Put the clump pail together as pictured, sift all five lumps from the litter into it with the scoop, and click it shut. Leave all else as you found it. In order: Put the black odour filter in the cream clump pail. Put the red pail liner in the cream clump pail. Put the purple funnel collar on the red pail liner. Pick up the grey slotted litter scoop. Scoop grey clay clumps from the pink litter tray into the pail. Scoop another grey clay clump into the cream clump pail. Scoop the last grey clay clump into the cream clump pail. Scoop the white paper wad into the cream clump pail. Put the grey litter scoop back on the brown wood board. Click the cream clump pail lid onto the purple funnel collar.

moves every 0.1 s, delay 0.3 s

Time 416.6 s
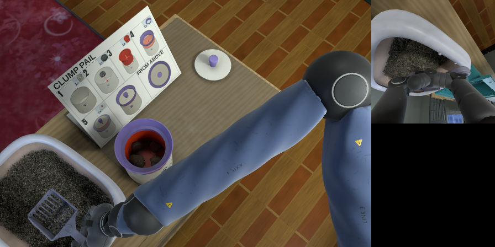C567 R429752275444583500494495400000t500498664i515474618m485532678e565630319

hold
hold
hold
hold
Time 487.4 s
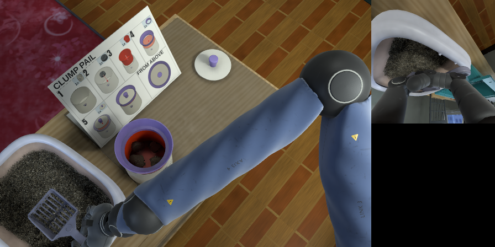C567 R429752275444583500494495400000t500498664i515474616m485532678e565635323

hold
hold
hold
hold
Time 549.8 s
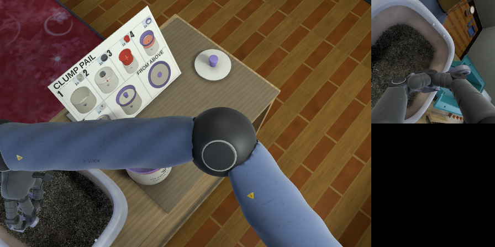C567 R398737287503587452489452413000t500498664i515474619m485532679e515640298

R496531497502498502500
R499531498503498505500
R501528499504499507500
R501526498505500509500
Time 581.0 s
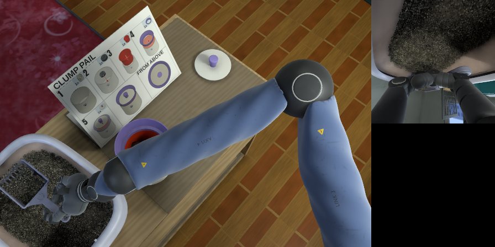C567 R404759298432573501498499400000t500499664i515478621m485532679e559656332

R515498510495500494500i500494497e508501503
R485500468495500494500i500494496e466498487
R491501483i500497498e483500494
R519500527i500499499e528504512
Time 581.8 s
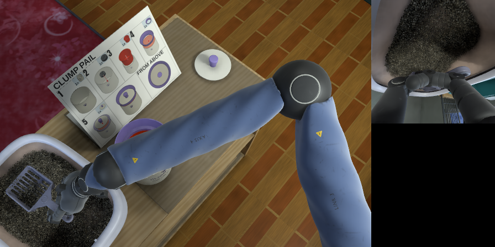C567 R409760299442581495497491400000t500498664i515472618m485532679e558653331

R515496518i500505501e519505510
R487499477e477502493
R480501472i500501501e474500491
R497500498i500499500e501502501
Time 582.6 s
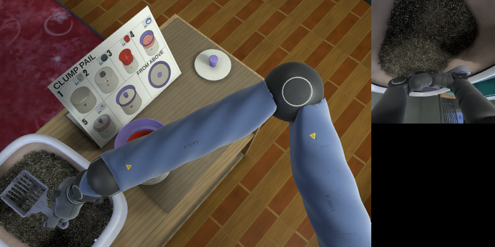C567 R405760294442581494497491400000t500498664i515476619m485532679e554653329

hold
hold
hold
hold
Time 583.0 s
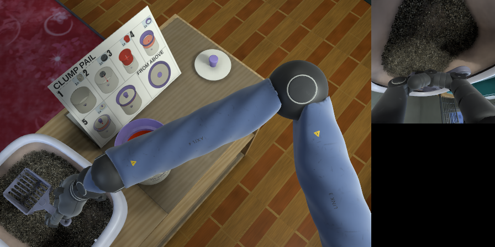C567 R406760295442581494497491400000t500498664i515474619m485532679e555653330

hold
hold
hold
hold
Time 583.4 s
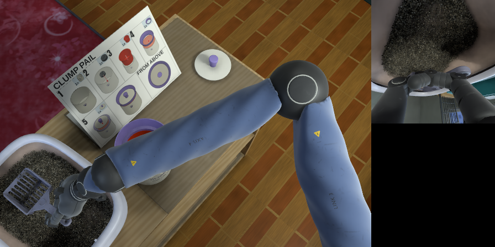C567 R406760295442581494497491400000t500498664i515474619m485532679e555653330

hold
hold
hold
hold
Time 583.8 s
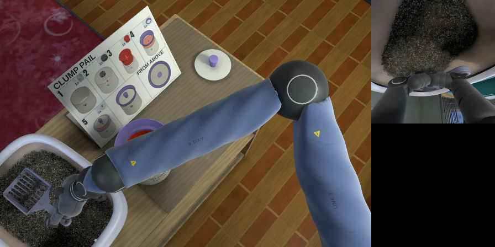C567 R406760295442581494497491400000t500498664i515474619m485532679e555653330

hold
hold
hold
hold
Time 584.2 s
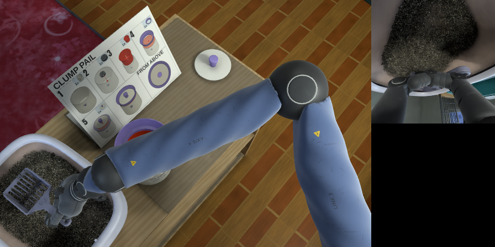C567 R406760295442581494497491400000t500498664i515474619m485532679e555653330

hold
hold
hold
hold
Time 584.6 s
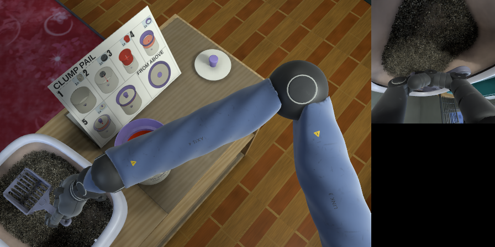C567 R406760295442581494497491400000t500498664i515474619m485532679e555653330

hold
hold
hold
hold
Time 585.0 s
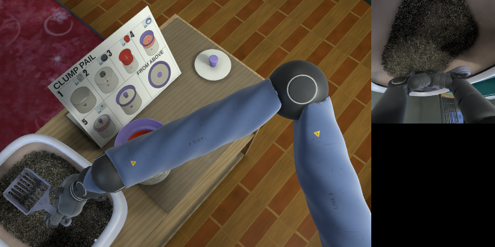C567 R406760295442581494497491400000t500498664i515474619m485532679e555653330

hold
hold
hold
hold
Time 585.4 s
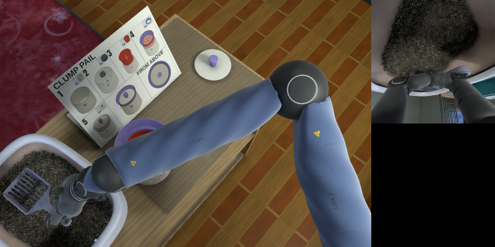C567 R406760295442581494497491400000t500498664i515474619m485532679e555653330

hold
hold
hold
hold
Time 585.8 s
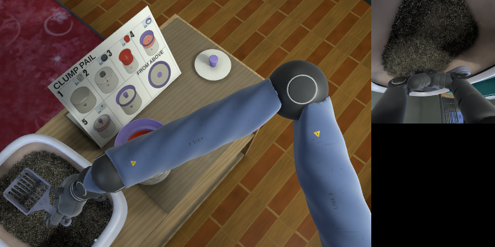C567 R406760295442581494497491400000t500498664i515474619m485532679e555653330

hold
hold
hold
hold
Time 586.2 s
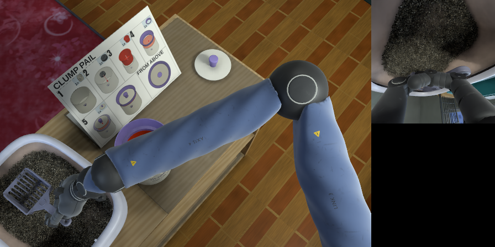C567 R406760295442581494497491400000t500498664i515474619m485532679e555653330

hold
hold
hold
hold
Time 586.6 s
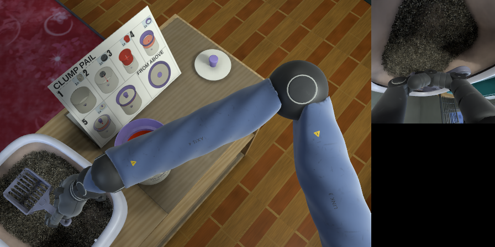C567 R406760295442581494497491400000t500498664i515474619m485532679e555653330

hold
hold
hold
hold
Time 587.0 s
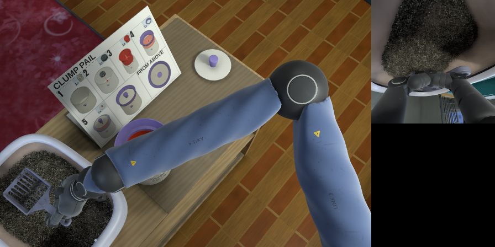C567 R406760295442581494497491400000t500498664i515474619m485532679e555653330

hold
hold
hold
hold
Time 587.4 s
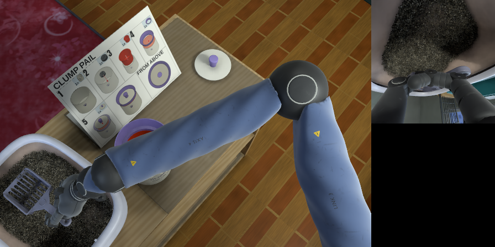C567 R406760295442581494497491400000t500498664i515474619m485532679e555653330

hold
R502491496495500494500
R505483493490502488500
R506479490488503485500
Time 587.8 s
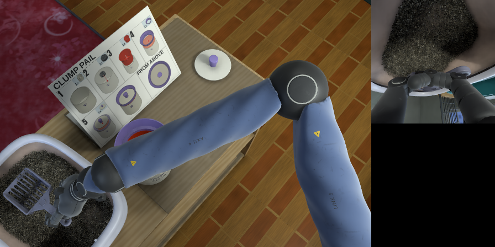C567 R406760295442581494497491400000t500498664i515474619m485532679e555653330

R506479489487502485500e487491490
R506479490487502485500
R507479491488502485500
R507480491488502485500
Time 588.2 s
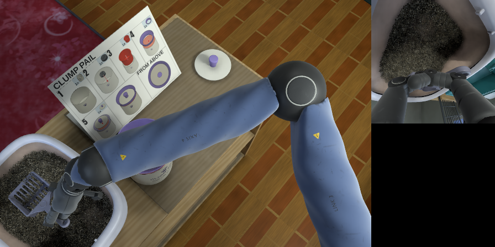C567 R408754292455588484492478403000t500498664i515474619m485532679e553651328

R506481491487503485500
R506481491487503484500
R506482490488502484500
R506482490488502485500
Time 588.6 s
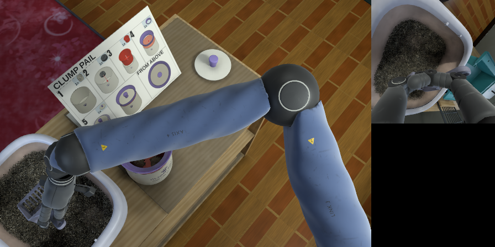C567 R411746289472591469482463409000t500498664i515474619m485532679e548648324

R506485490488502486500
R505493493491502489500
R503505494494501492500
R501519496e489511500
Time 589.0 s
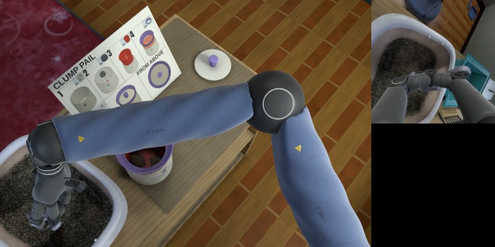C567 R415738285490587452468452418000t500498664i515474619m485532679e539647319

R499530497501500500500e495515506
R498532498504500504500e501517510
R498529498505500505500
R499525498506500506500
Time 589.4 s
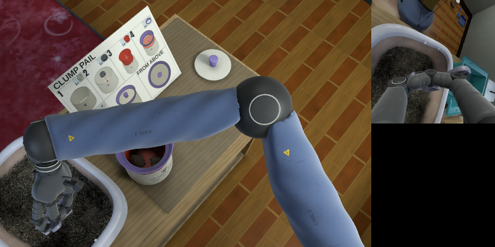C567 R415745283495585448464450421000t500498664i515474619m485532679e535651319

R499524498506500507500
R498524498507500508500
R496523500508501508500
R492521502509501510500
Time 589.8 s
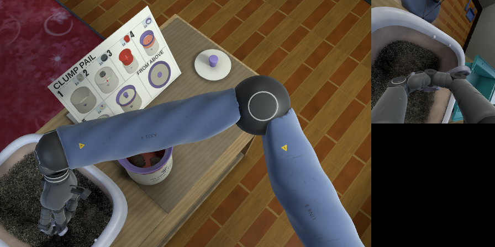C567 R414757283489588455469454417000t500498664i515474619m485532679e537656324

R488519505510501511500e504505504
R485516507510500510500e500503501
R483513508509500509500
R484512508509501509500i500502500
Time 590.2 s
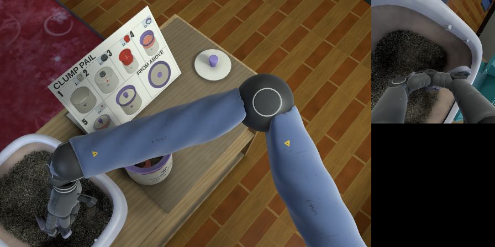C567 R412766284479591464473459413000t500498664i515474619m485532679e540660326

R486512508510501511500i500503499
R490512505512501513500i500504499
R493512502514501514500
R494509501514501515500i500503502e507501504
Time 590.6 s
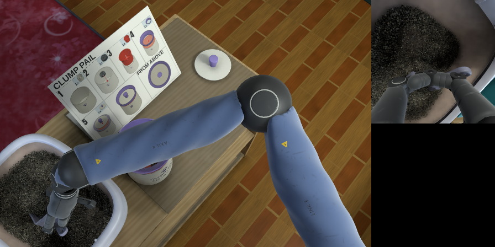C567 R405773289466591478478469407000t500498664i515474618m485532679e539661327

R493505502514500515500i500501504e506502504
R493499503514500515500e506503504
R494493502514500515500
R496480501512499513500
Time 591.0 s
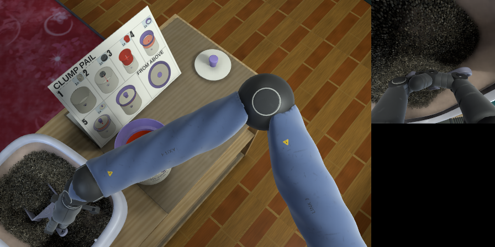C567 R401778291450586494483483403000t500499664i515477618m485533679e542662328

R500469499509498510500
R508465495507497508500e518484501
R516466491505497506500i500497499e523483502
R525468487503495504500i500496499e529484504
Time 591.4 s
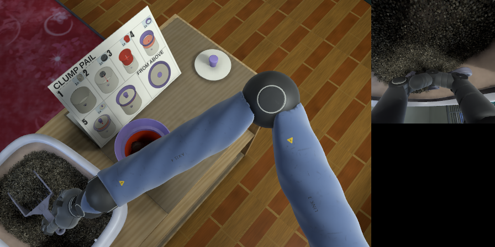C567 R399773292437578506485495401000t500499664i515476619m485533679e544661329

R532472484502494502500i500495498e533486506
R536476482501495501500e534487505
R538481480500496500500e532489504
R539486477500496499500i500501499e530491504
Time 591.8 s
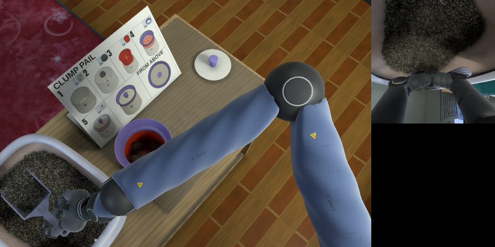C567 R409758288432573506492500400000t500498664i515473619m485532679e557651329

R536488477500497499500e526492503
R523494484e516496502
Re507500502
R500500498
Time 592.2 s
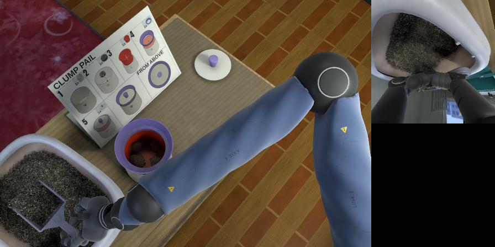C567 R424752279432573502497500400000t500498664i515473618m485532679e569646330

hold
hold
R500497498500499501500
R500498498
